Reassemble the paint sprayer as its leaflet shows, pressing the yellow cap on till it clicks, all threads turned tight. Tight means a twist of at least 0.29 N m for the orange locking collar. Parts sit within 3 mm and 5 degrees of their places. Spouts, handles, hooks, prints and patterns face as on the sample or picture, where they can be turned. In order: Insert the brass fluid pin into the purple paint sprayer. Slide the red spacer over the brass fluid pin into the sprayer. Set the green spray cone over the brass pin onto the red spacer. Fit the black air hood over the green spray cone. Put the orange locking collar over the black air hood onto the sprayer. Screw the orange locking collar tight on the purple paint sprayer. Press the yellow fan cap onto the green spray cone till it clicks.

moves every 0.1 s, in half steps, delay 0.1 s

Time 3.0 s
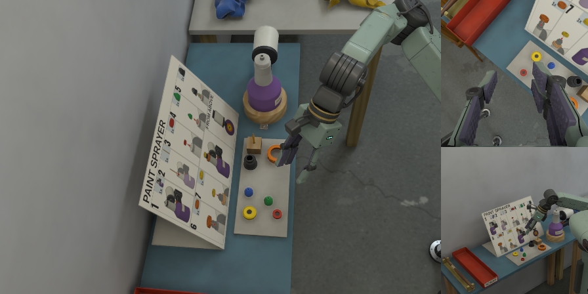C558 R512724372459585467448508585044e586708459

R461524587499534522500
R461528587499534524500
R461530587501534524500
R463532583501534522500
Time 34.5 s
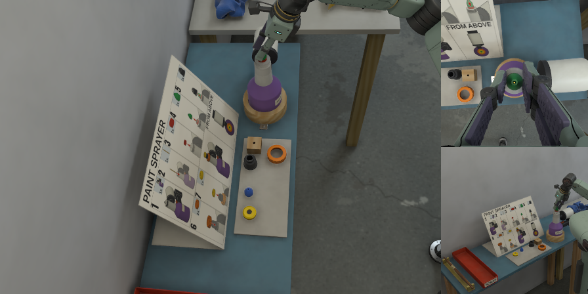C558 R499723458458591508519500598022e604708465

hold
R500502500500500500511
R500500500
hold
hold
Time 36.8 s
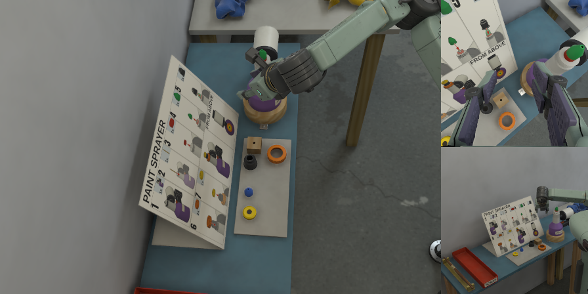C558 R490722425458575552571491570051e586689452

R486572442513536514500
R488574446513536514500
R490578450513536514500
R490580452513536514500
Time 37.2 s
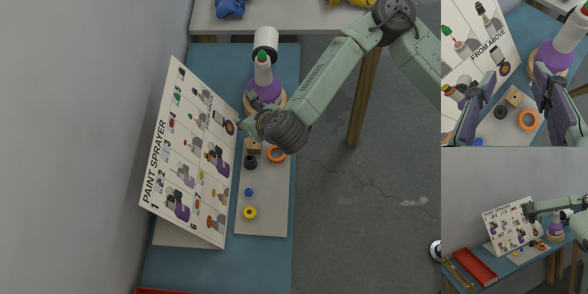C558 R488737414468565568587493548051e569690442

R492584458512536512500e421530431
R495584466510534512500e433518426
R495580476508526510500e450514438
R497576484506518506500e464514451
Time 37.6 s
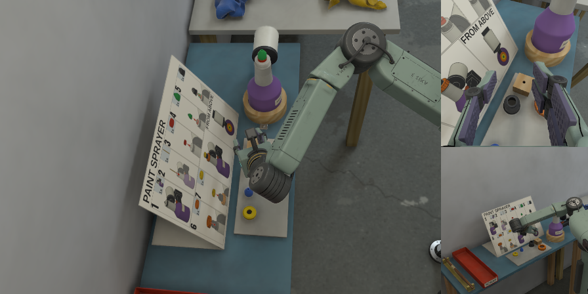C558 R486755406481556580597498524051e553695427

R498558494502508504500e479504467
R500538496e491502486
R500516500498500500500e498502498
hold
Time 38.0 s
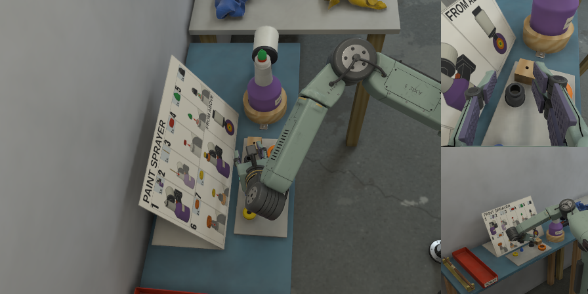C558 R486765404484554582598500519051e547697420

hold
hold
R500514500
R500530500
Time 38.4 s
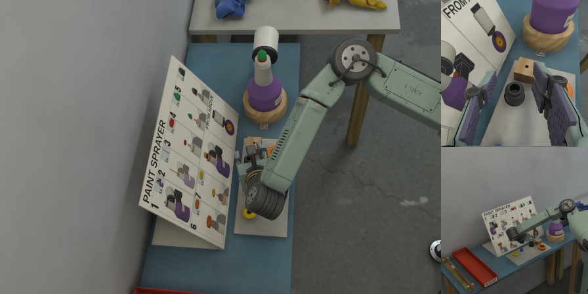C558 R486766405484555582598500519051e547698420

R500542500
R500542498
R502534498
R500522498
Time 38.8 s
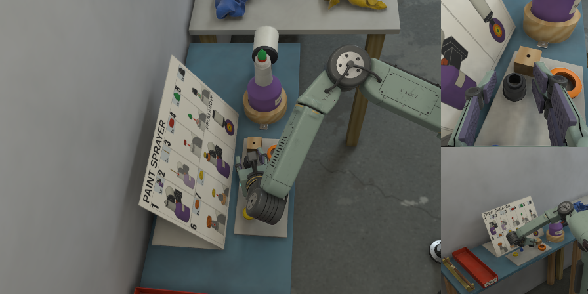C558 R486774405485555582598500518051e545702419

R500512500
hold
hold
hold
R500500500500500500460
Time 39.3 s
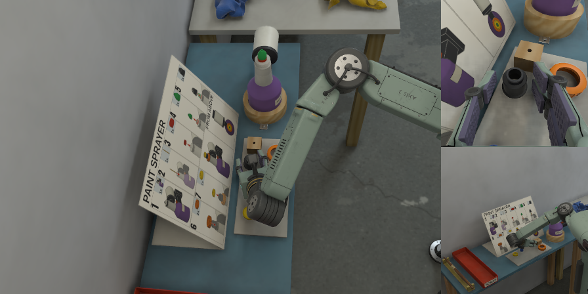C558 R486776404484555582598500519051e545704419

R500500500500500500460
R500500500500500500460
R500500500500500500460
R500500500500500500465
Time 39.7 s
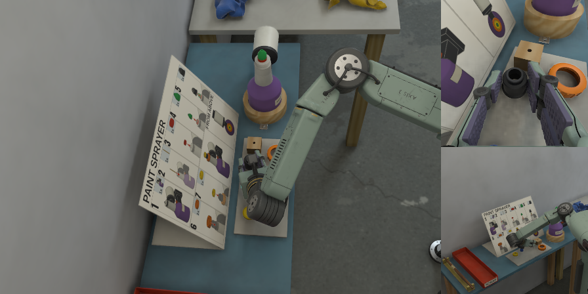C558 R486776404484555582598500519034e545704419

hold
hold
hold
hold
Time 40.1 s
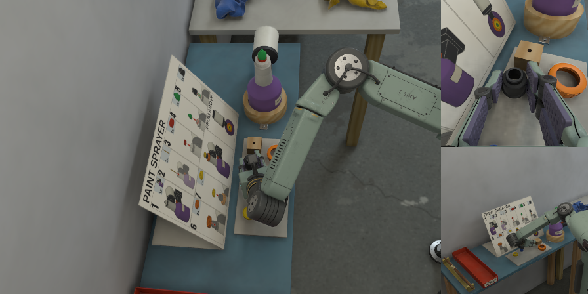C558 R486776404484555582598500519033e545704419

hold
R500480500
R500456500500498500500
R500428504500490500500
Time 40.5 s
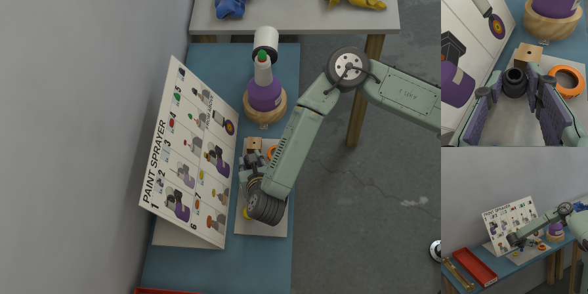C558 R486773404484555582598500519033e545703419

R502410510500482500500
R505398520500474500500
R507396526500470500500e570434551
R509402536500470500500e575470571
